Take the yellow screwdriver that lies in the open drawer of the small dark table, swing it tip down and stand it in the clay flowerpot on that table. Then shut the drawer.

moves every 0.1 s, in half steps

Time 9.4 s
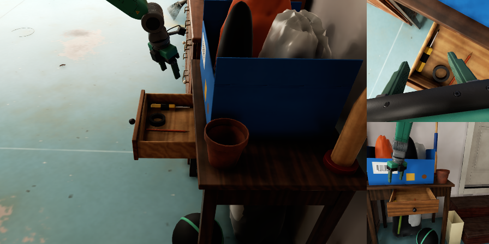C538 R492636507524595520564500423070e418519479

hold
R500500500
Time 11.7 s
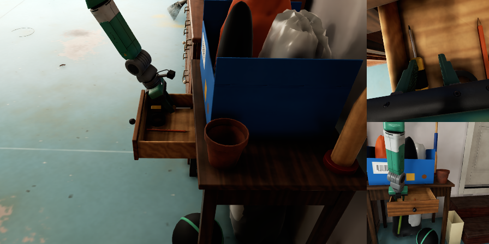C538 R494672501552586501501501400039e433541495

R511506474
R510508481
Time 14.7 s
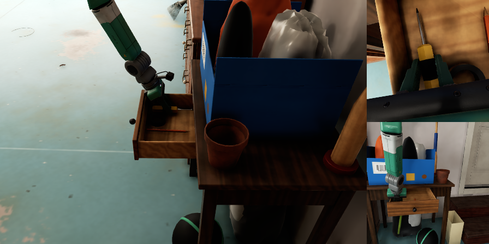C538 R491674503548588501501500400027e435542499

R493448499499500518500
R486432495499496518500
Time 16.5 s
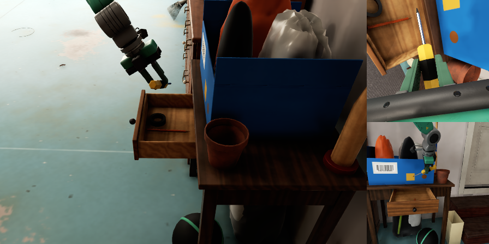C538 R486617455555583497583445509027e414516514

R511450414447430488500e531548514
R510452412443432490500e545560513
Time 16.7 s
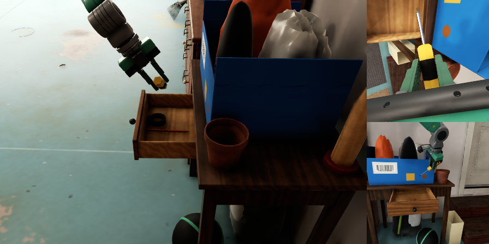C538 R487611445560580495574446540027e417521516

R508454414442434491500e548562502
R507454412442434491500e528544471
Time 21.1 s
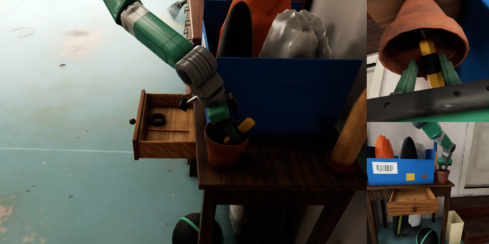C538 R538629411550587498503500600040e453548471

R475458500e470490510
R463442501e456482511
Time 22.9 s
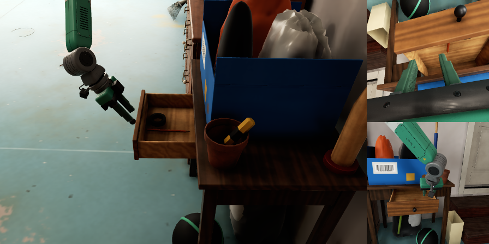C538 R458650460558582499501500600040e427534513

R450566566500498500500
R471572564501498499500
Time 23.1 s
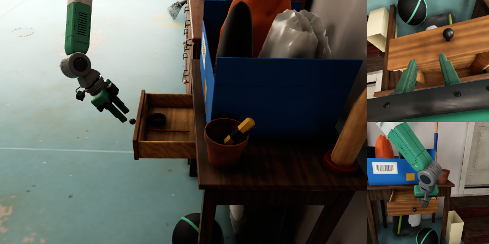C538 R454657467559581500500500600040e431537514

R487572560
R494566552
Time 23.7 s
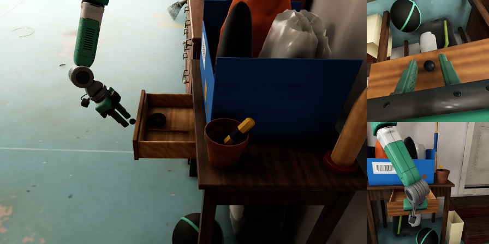C538 R453671478559581500500500600040e442546509

hold
hold
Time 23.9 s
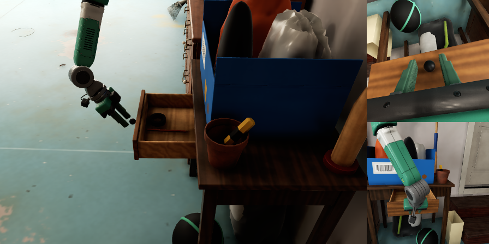C538 R452671478559581500500500600040e442546509

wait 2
R499500499
hold
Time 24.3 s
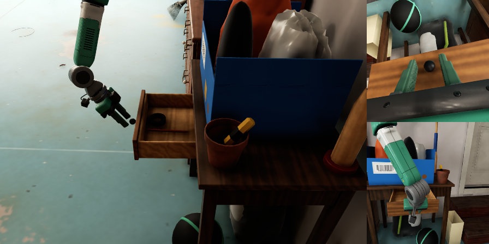C538 R452671478558581500500500600040e442546509

hold
hold
R507502498
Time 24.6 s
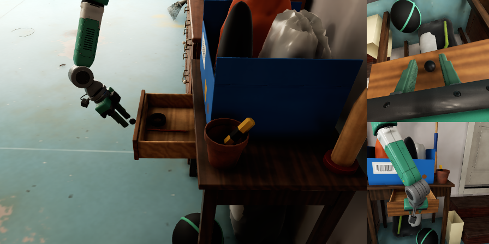C538 R452671478558581500500500600040e442546509

R516500498
R531500499
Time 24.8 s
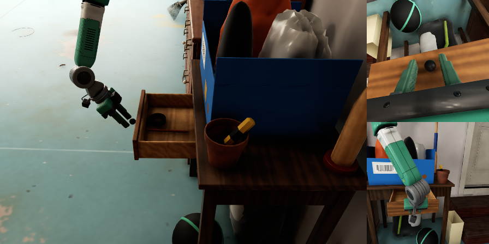C538 R454671477558581500500500600040e442546510

R542500502499500499500
R559500502
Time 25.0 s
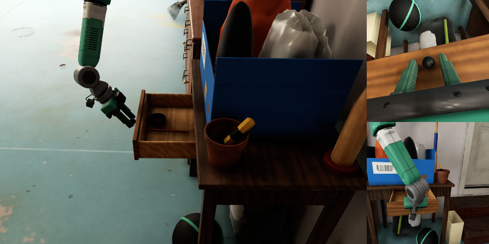C538 R458671478559581500500500600040e442546512

R569500500
R583500500500500497500
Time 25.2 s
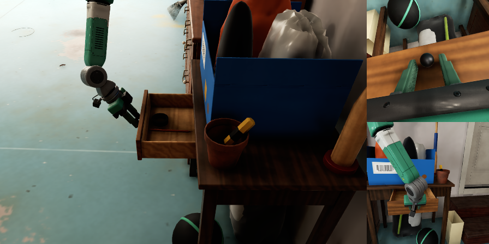C538 R465671478558581500500500600040e443546515

R596500501500500494500
R598498500
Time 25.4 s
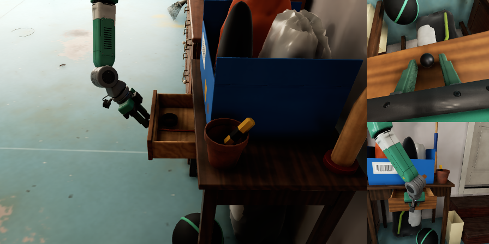C538 R474671478559580500500500600040e445547516

R596498501501500496500
R595498500501500496500
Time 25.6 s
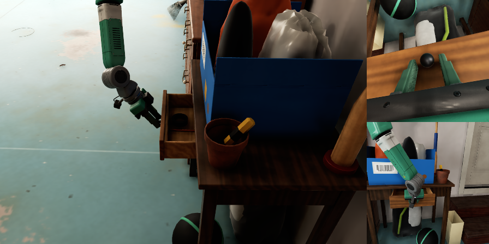C538 R484671478560580500499500600040e446547517

R595500500500500494500
R595500500
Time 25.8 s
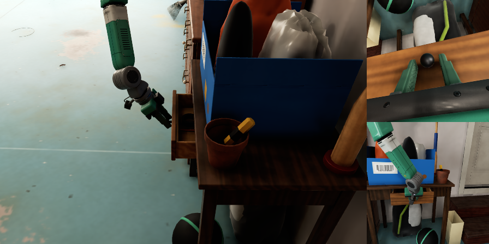C538 R494671478561579500499500600040e448549517

R591498501501500496500
R578498500
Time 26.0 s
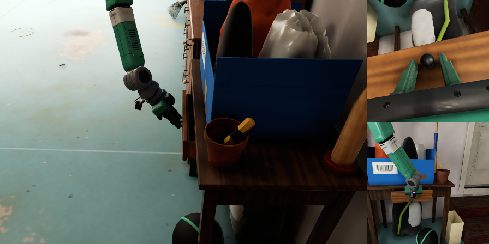C538 R503671478562579500499500600040e450550517

R565498499500500497500
R550498501
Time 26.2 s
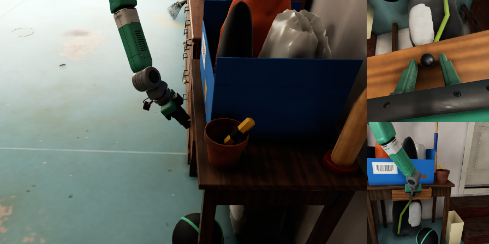C538 R510671478562578501499500600040e452551516

R537498499
R525500500
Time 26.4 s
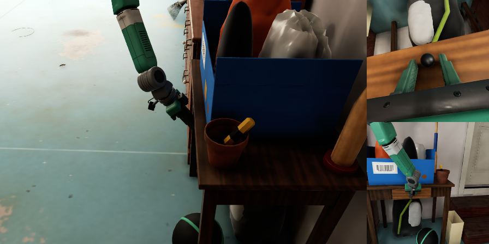C538 R514671478562578500499500600040e453551515

R516500501
hold
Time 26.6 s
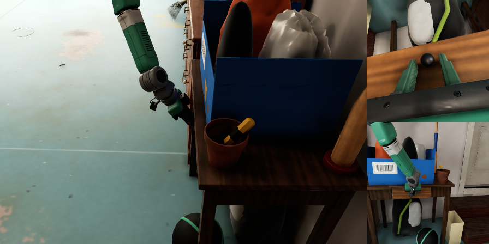C538 R515671478562578500499500600040e453552515

hold
R501496499500502497540
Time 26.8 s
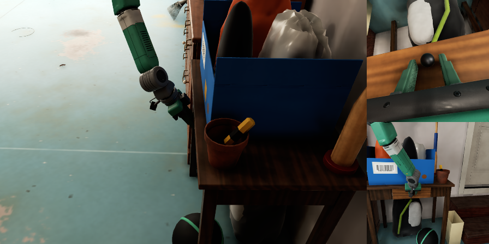C538 R515671478562578500499500600040e453552515

R490490499500504497540
R467482499500506497540
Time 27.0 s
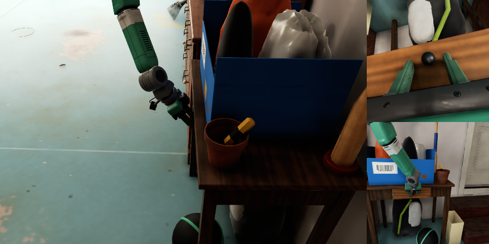C538 R514670478563577500500500600065e452551516

R446472498499510499540
R438456493499514496527
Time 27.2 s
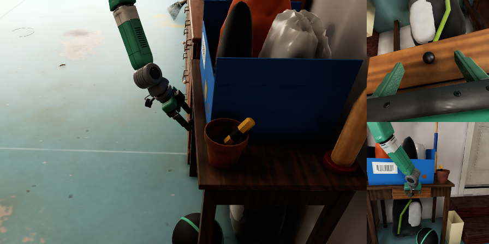C538 R509667477563577497504501600103e449548519

R443438490498518493500
R450420482498524493500
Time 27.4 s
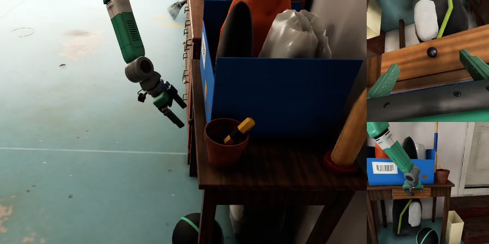C538 R503661476565576493510501599110e443544524

R457406478498528490500
R463396475497530489500e470444568
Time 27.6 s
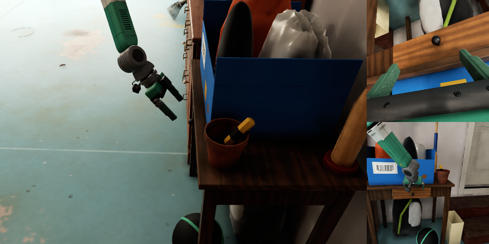C538 R498651474566574485521501598110e438538530

R466394475497530489500
R470402476497528489500
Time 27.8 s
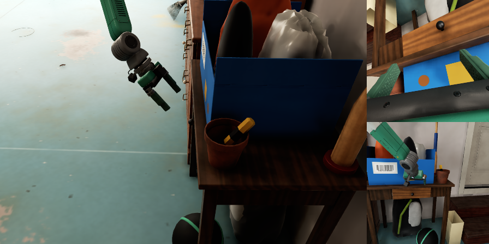C538 R494639471566571477531501595110e435531537

R470414476497524489500
R480436483497518492500
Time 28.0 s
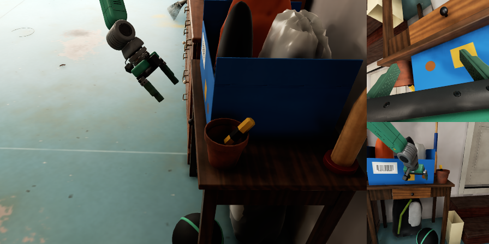C538 R491630469566569471540500592110e434526542

R487460490497512494500
R494480494
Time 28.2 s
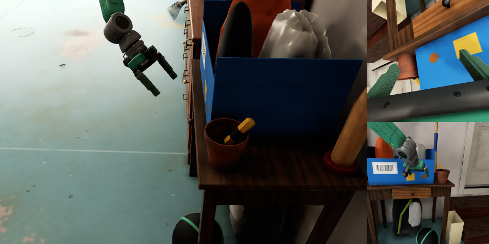C538 R490625468566567467544500590110e434523545

hold
hold
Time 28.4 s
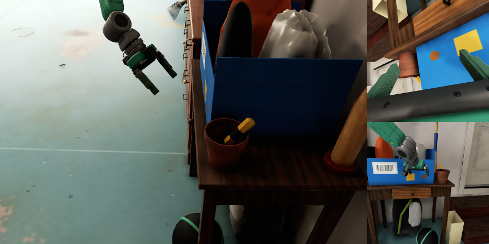C538 R489624468566567466545500589110e434523546

hold
hold
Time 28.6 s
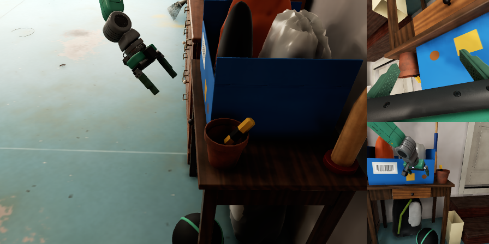C538 R489624468566567466545500589110e434523546

hold
hold
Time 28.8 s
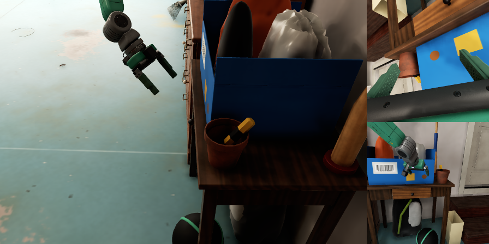C538 R489624468566567466545500589110e434523546

hold
hold
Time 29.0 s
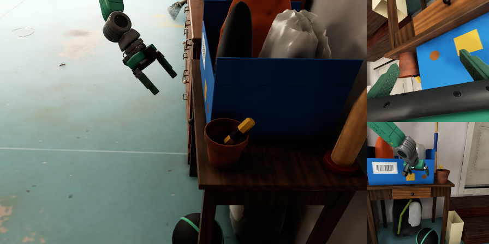C538 R489624468566567466545500589110e434523546

hold
hold
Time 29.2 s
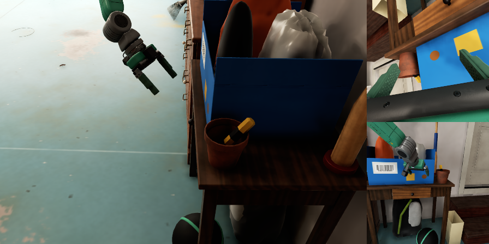C538 R489624468566567466545500589110e434523546

done
